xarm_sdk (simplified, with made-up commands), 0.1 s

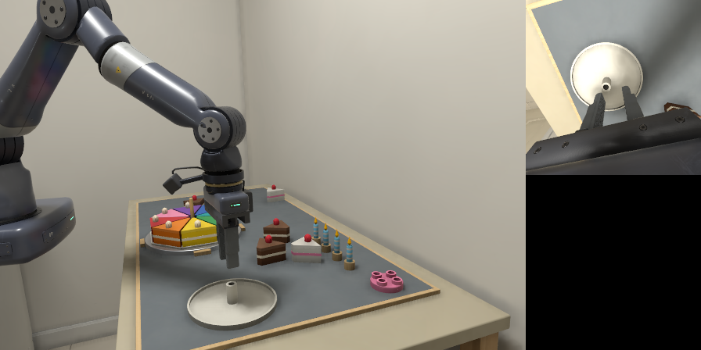R 556 -260 92, 0 0 -100, -26 97 0, 31. Base. Camera 540 -864 348, 13 97 -19, 99 -15 -5
arm.set_servo_cartesian([556.3, -260.3, 92.2, 179.7, -0.1, -165.2])
arm.set_gripper_position(237)
base.move(0.0, 0.0, 0.0)

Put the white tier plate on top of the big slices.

arm.set_servo_cartesian([557.8, -274.4, 55.1, 180.1, -0.1, -165.2])
base.move(-0.2, 0.1, 0.0)
